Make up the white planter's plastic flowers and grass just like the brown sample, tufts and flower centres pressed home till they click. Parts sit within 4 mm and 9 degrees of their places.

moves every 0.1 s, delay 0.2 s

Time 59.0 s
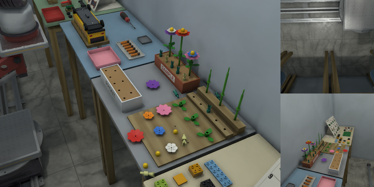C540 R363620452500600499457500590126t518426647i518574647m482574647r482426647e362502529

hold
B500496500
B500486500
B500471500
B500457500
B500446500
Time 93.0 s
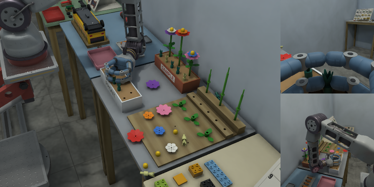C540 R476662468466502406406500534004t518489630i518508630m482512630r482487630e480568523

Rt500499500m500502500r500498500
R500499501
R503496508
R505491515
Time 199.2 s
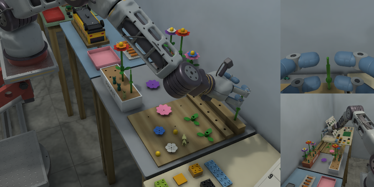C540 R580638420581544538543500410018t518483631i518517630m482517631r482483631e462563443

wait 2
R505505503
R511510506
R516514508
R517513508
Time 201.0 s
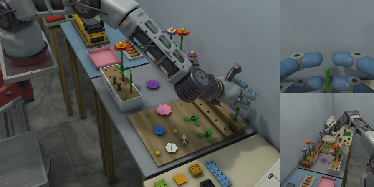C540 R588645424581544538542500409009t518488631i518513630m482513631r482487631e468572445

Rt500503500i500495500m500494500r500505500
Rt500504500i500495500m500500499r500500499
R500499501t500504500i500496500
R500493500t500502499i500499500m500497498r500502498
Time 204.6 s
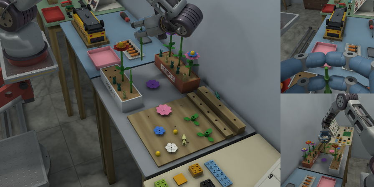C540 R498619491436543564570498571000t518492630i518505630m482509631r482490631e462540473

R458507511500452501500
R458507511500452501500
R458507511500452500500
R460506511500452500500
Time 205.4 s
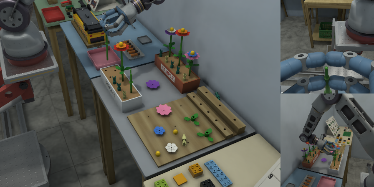C540 R465624496423540450444498583000t518492630i518505630m482509631r482490631e455528512

R520506487500457499500
R516510485502462498500
R511511487503471498500
R506508491503481498500
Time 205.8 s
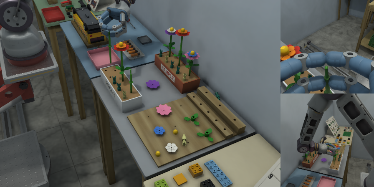C540 R472626491470540413405499533000t518492630i518505630m482509631r482490631e444523525

R503506495502490499500
hold
hold
hold
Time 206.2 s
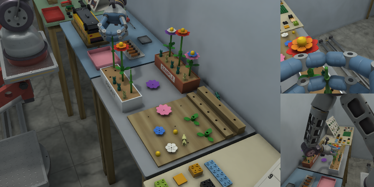C540 R475629488492543410400500509000t518492630i518505630m482509631r482490631e439519526

hold
R501504503
R502508506
R502510506499500500500
R501509503
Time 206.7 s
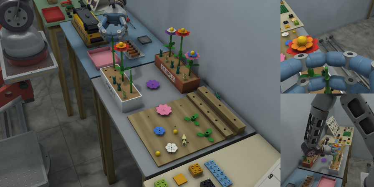C540 R475630488492543410400500509000t518492630i518505630m482509631r482490631e439519526

R501508501
R500506499
R500505499
R500505500
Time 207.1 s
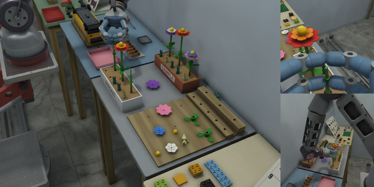C540 R476634490492542410400500509000t518492630i518505630m482509631r482490631e443523528

hold
hold
hold
R500505500
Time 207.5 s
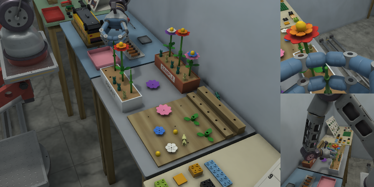C540 R476636490492543410400500509000t518492630i518505630m482509631r482490631e444524529

R500510500
R500513500
R500511500
R500507500
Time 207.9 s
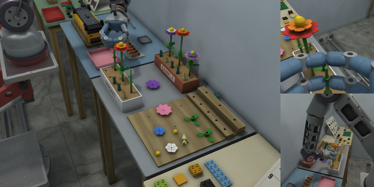C540 R476638490492542410400500509000t518492630i518505630m482509631r482490631e445525530

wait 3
Rt500500499i500500499m500496498r500504498
Rt500496500i500505500m500501498r500499498
Rt500492501i500510501m500507499r500494499
Rt500492501i500511501m500508499r500493499
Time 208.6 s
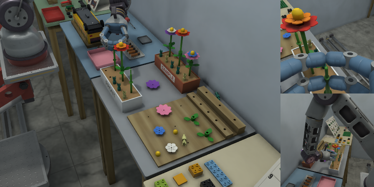C540 R476641490492543410400500509000t518492630i518506630m482509631r482490631e447527531

Rm500508500r500493500
Rt500497500m500504500r500496500
hold
hold
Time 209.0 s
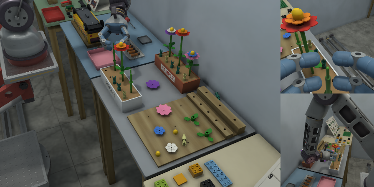C540 R476641490492543410400500509017t518483631i518516631m482517630r482483630e447527531

hold
hold
hold
hold
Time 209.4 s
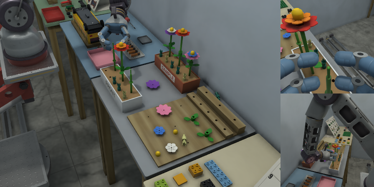C540 R476641490492543410400500509019t518482631i518517631m482517630r482482630e447527531

hold
hold
hold
hold
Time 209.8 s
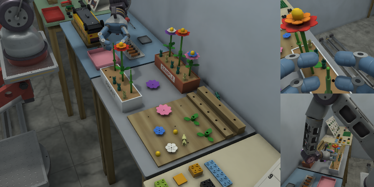C540 R476641490492543410400500509019t518482631i518517631m482517630r482482630e447527531

hold
hold
R501497508t500499500i500502500m500502500r500499500
R502492515
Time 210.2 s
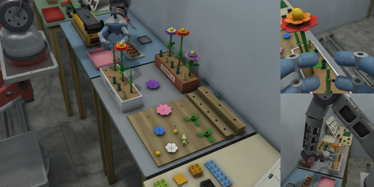C540 R476641490492543410400500509019t518482631i518517631m482517630r482482630e447527531

R503485518502500500500
R507479513504502500500
R519478495508510498500
R532482475512520497500
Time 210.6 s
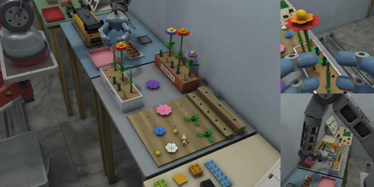C540 R477638495492544410400500509021t518481631i518519631m482519630r482481630e444525532

R540487461515526496500
R542493458516529495500
R542496457515530493500
R542497458513531491500
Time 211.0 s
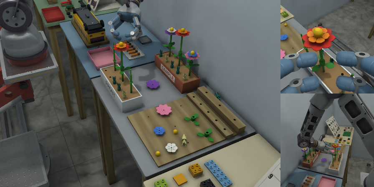C540 R488630487474558423406501533022t518481631i518519631m482519630r482481630e445522518

R542498458512531489500
R542501459512532487500
R540506459511533485500
R538513459510535482500
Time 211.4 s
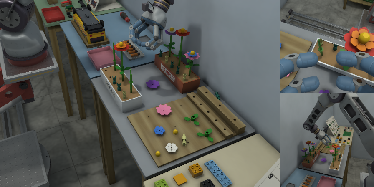C540 R505629470453576454430500571022t518481631i518519631m482519630r482481630e456528500

R536521459507536479500
R535527460505537477500
R534531463502537476500
R534533463499538476500
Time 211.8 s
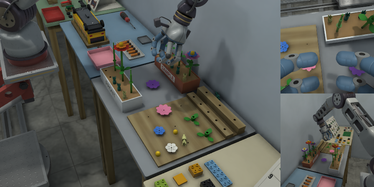C540 R523636451464593492481501598022t518481631i518519631m482519630r482481630e463539477

R535534464496538476500
R535534463493537477500
R534534463491535481500
R533535462491533486500
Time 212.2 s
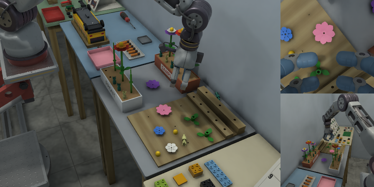C540 R537648437492600502529500596022t518481631i518519631m482519630r482481630e463544468

R530534465492529490500
R526530469493524493500
R519522478495517496500
R513515486496511497500
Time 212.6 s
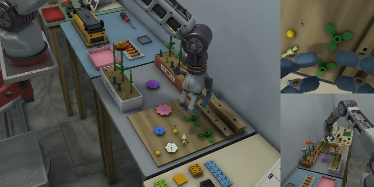C540 R551662420511599490570500571022t518481631i518519631m482519630r482481630e468555462

R506507494497506498500
R502503499
hold
hold
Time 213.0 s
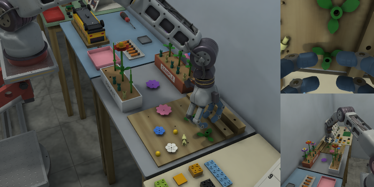C540 R557669413513598482582500557022t518481631i518519631m482519630r482481630e472564459

hold
hold
R500508499
R501515499
R501521499
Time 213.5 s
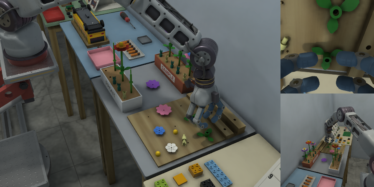C540 R557669413513597481582500557022t518481631i518519631m482519630r482481630e472564459

R501521499
R500520499
R500515500
R500508500
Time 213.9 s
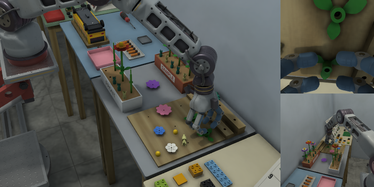C540 R557677413513597482582500557022t518481631i518519631m482519630r482481630e474570458

hold
hold
Rt500502500i500498500m500499500r500501500
Rt500506500i500495500m500495500r500505500
Ri500495500
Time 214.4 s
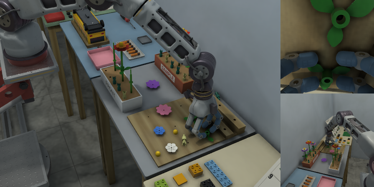C540 R557680412513597482582500557022t518481631i518519631m482519630r482481630e475571458

Ri500495500m500495500r500505500
Rt500498500i500499500m500499500r500501500
Rt500499499i500497498m500497498r500503498
Rt500502498i500495497m500494497r500506497
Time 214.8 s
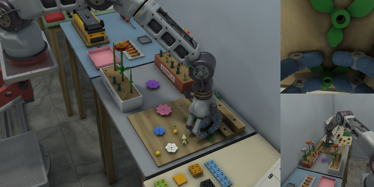C540 R557680412513597482582500557011t518487631i518514631m482515631r482486631e475571458

Rt500504497i500493496m500492496r500507496
hold
Rt500503499i500495498m500492496r500508496
Rm500492497r500508497
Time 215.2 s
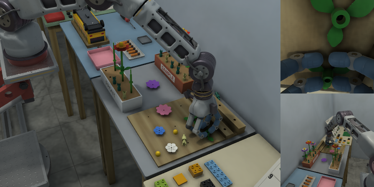C540 R557680413513597482582500557004t518488628i518509628m482514630r482486630e475571458

Ri500499500
R500499500
R500493500t500498503i500506504m500498501r500502501
R500487500
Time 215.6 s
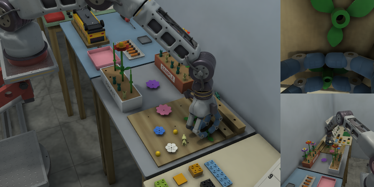C540 R557680413513597481582500557000t518491628i518506627m482514630r482487630e475571458

R500483500m500497500
R500485500r500503499
R500491500
hold
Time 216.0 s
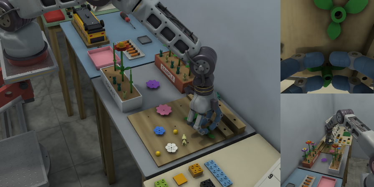C540 R557675413513597481582500557006t518489631i518511630m482513632r482487632e474568459

Rm500496498r500504498
hold
R500498500500501500500
R498491504500506500500r500505498
R495482509501513500500m500495497
